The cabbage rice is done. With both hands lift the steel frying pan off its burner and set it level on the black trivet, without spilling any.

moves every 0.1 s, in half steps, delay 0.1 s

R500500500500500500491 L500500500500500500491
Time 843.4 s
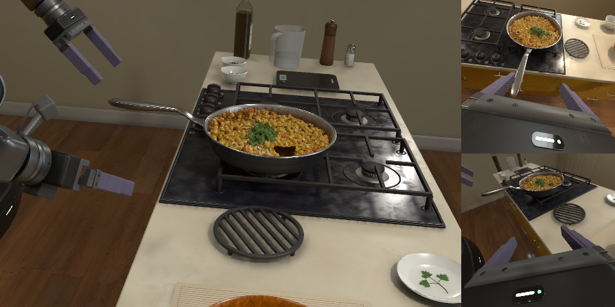C526 R451614451543556571588492453110e348536398 L435601554567574493483505402110e324546506

R504500504 L504500502
R509498511502504502482 L511502505498498500482
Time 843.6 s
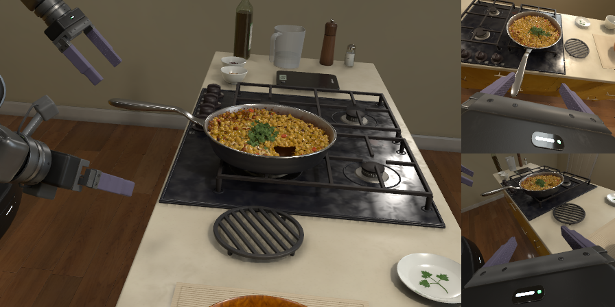C526 R451614451543556571588492453110e348536398 L435601554567574493483505402110e324546506

R520498520504508504500 L525506513498496500500
R531500530506512505475 L538510518498496500484
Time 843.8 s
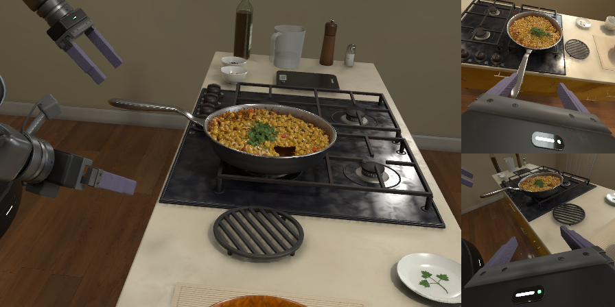C526 R453614452543556571587494451103e349536398 L437601554567574493484505401094e325545507

R541498543508516505500 L556512524496494500500
R552498554509520507484 L569514532494492499490
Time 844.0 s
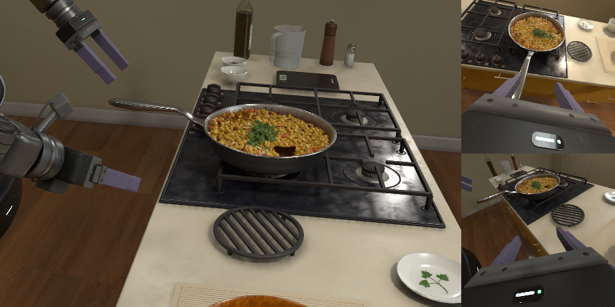C526 R457614456546555570585497447085e351535399 L442602556567574493486504401082e328542510

R564496561509524509500 L580516537494490499500
R571496566511526511491 L588520540494488499490
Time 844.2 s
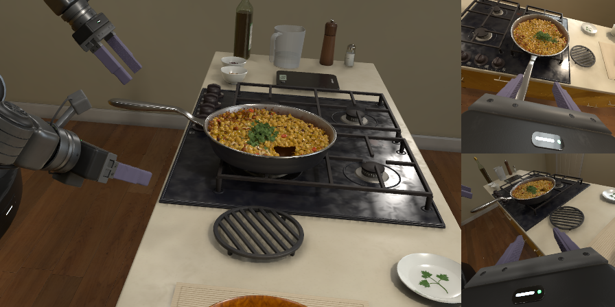C526 R463613462550554568580502440073e357534401 L450604560567574493489501401074e334537516

R573496571513528512500 L592520541494488497500
R573496571513530510490 L594520541494488497490
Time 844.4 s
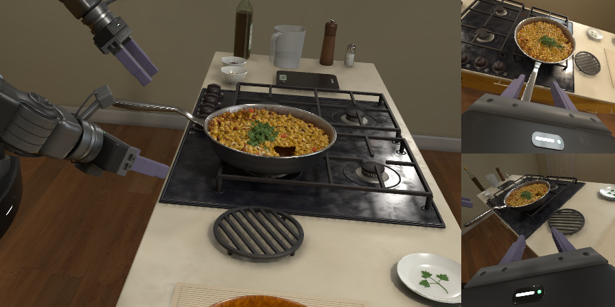C526 R472613470554554565573508433065e364533404 L460606564567574494493498400064e343532524

R573494571513530510500 L594518543494488497500
R573494571513528510490 L592518543494488497491
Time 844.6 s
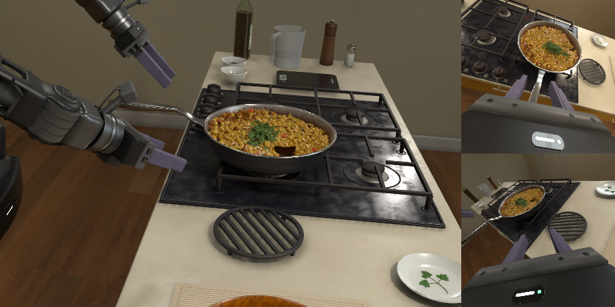C526 R480613478558553561565515426055e371533408 L471609568567574495498496400055e353530533

R573494571513528510500 L590518542494486497500
R573494569513530512490 L586516542492486495490
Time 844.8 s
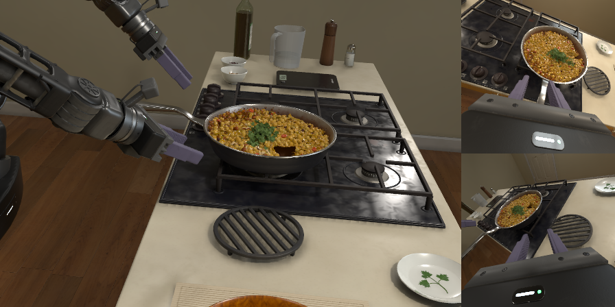C526 R488613486562553558556521420046e379533414 L481611573568574496502493400046e362529541

R573494567511530509500 L578514541489484491500
R573496563511530507496 L570514542487482487495
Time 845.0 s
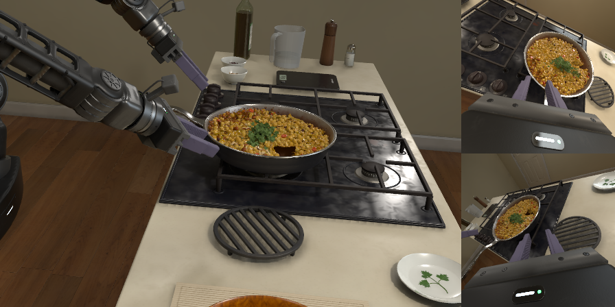C526 R497613493566553553546527415036e386534420 L491613578569572497507489401037e370531549

R574500557511530507500 L560512543488482485500
R577504549508532505500 L554510542486480482500
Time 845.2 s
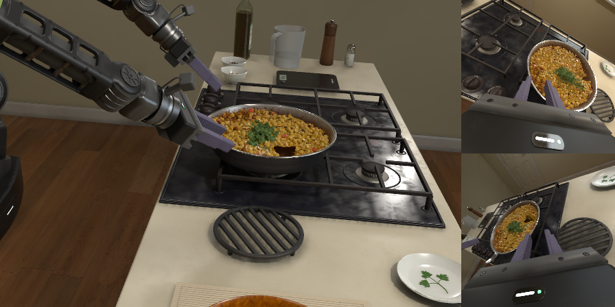C526 R505614501570554548535532412034e391535430 L499616582573569498513483402033e375533556

R574508539506534503500 L548508540484480480500
R567508534504532498500 L540508537484480480500
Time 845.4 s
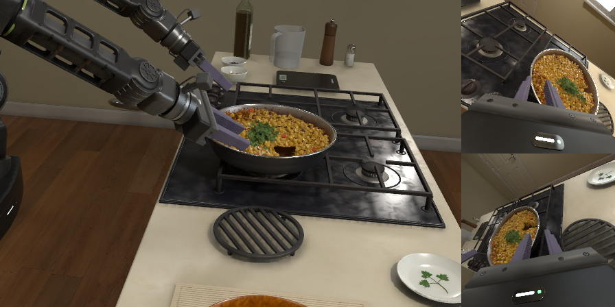C526 R514616506573555540524535409034e396538441 L505617587577564500519476405033e379536562

R558508525504526498500 L532504534488482483500
R546508517502522498500 L525502527491486487500
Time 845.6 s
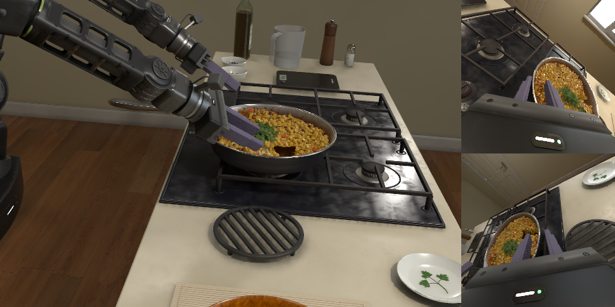C526 R521617510577554533513537408034e398542453 L509618591581559502524469408033e381539566

R533508508500516498500 L516500518493490489500
R519502508500510496500 L511500511495492491500
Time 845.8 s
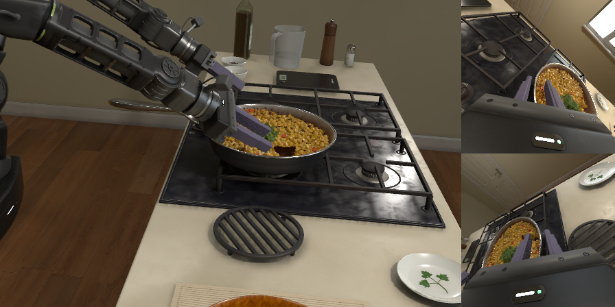C526 R525619511579554527506537407034e400546459 L512619594583555504527465410033e382542570

R510498503500506498500 L503498506
hold
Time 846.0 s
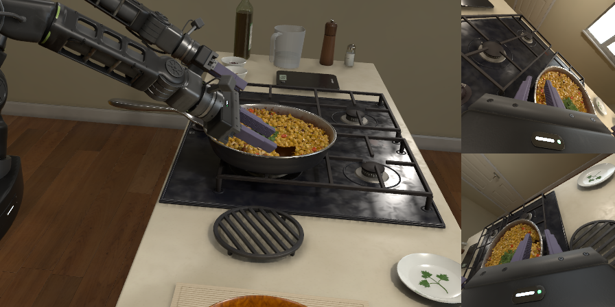C526 R527619512581554525504537407034e401549463 L513619595584554505529463412033e382544573

hold
L498498498
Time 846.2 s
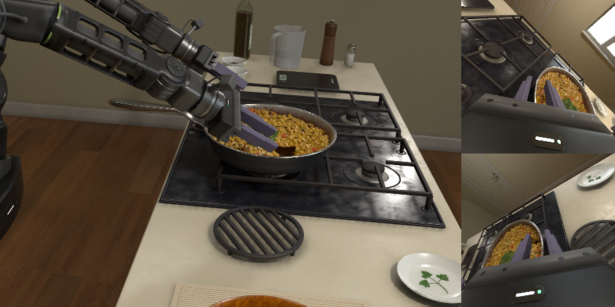C526 R528619512581554524503537407034e401549463 L513619595584553505529463412033e382544574

hold
hold
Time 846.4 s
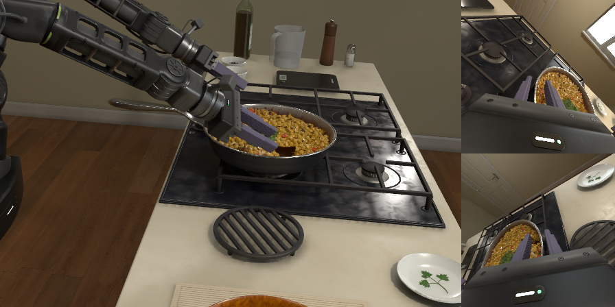C526 R528619512581554524503537407034e401549463 L513619595584553505529463412033e382544574

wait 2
R496498496 L494496495
R496496496
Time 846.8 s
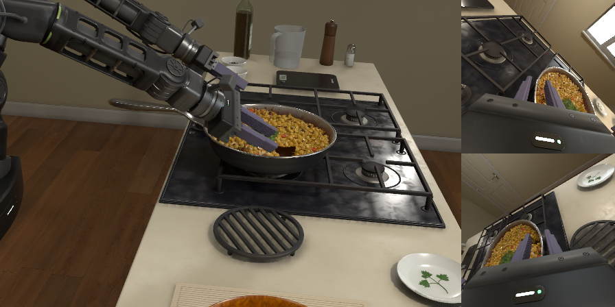C526 R528619512581554524503537407034e401549464 L513619595584553505529463412033e382544574

hold
hold
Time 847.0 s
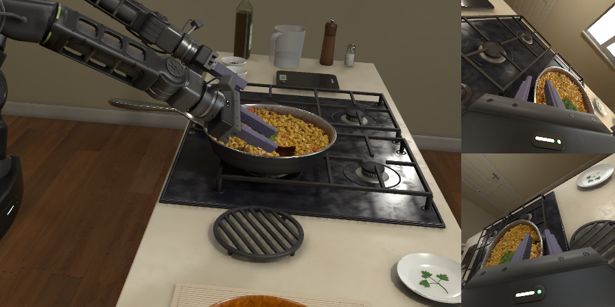C526 R528619512581554524503537407034e401549463 L513619595584553505529463412033e382544574

R498498498 L498496498
R498500498
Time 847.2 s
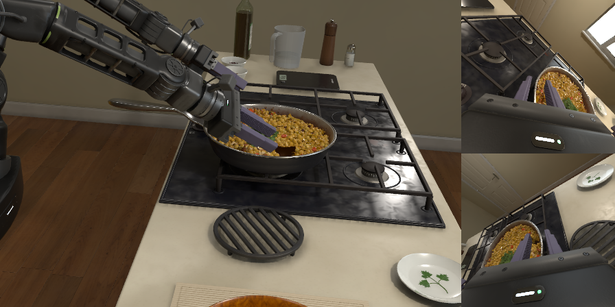C526 R528619512581554524503537407034e401549463 L513619595584553505529463412033e382544574

R504504500 L504502496
R510510503 L510510497
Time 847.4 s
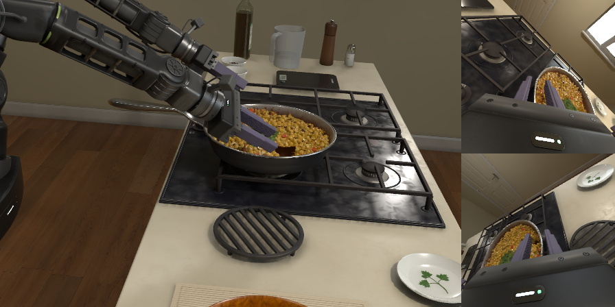C526 R528619512581554524503537407034e401549463 L513619595584553505529463412033e382544573

R521520506 L523520496
R529526511 L531526495
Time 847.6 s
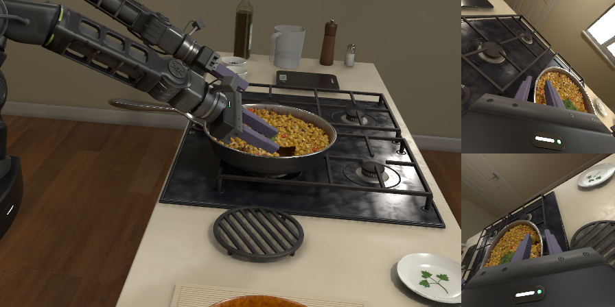C526 R529620512581554524503537407034e402551464 L514620595584553505529463412033e383545575

R525532513 L529530493
R517532512 L521532492
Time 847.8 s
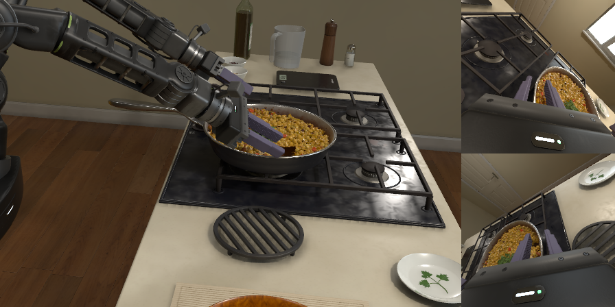C526 R532623514581554524503537407034e406554465 L518623594584553505529463412033e386548577

R507528513502500498500 L511530489
R501526510 L504528486
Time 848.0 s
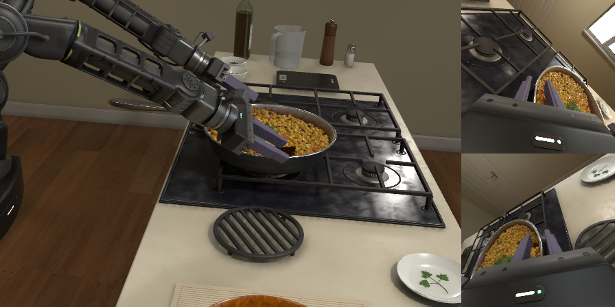C526 R535627515581554524503537407034e408558466 L521627594584553505529463412033e388552581

R497518508 L499518490
R496512504 L499510494
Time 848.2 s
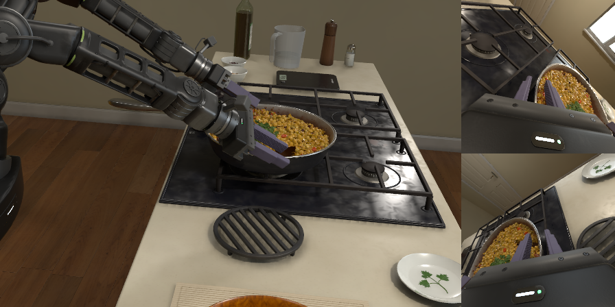C526 R535631517581553524503538407034e408560469 L522631592584553505529463412033e389555584

L499504494
hold
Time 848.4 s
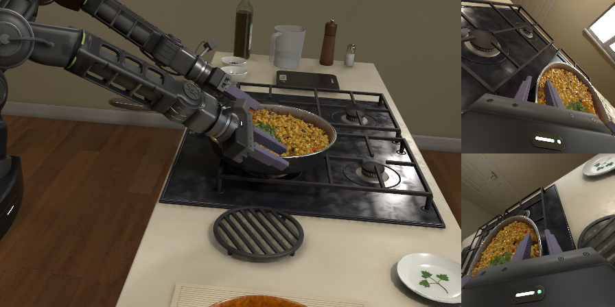C526 R535632517581553524503538407034e408561471 L522632592584553505529463412033e389557586

hold
R498498498500500500467 L498498500500500500467
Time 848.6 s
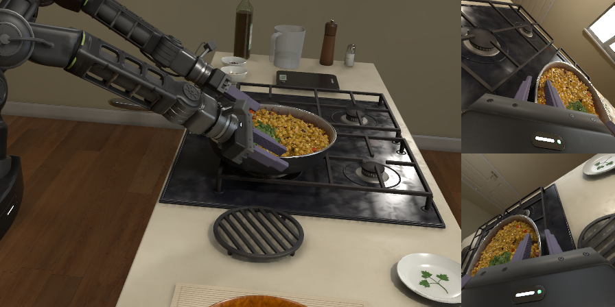C526 R535632517581553524503538407034e408561471 L522632592584553505529463412033e389557586

hold
hold
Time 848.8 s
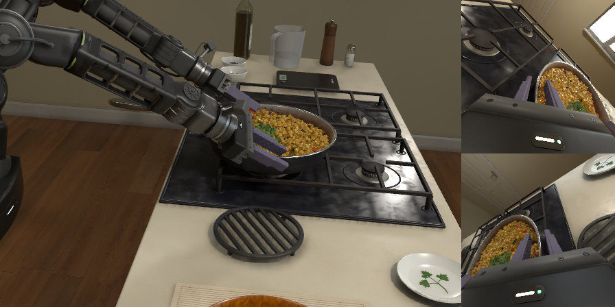C526 R535632517581553524503538407034e408561471 L522633592584553505529463412033e389557586

hold
hold
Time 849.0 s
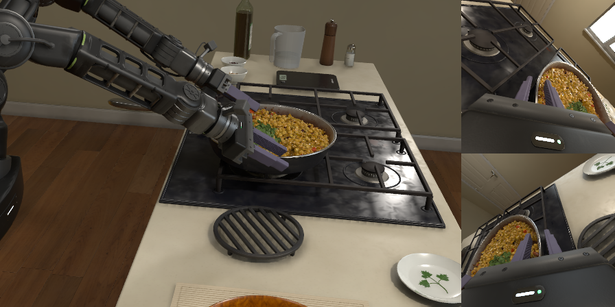C526 R535632517581553524503538407028e408561471 L522633592584553505529463412026e389557586

hold
hold
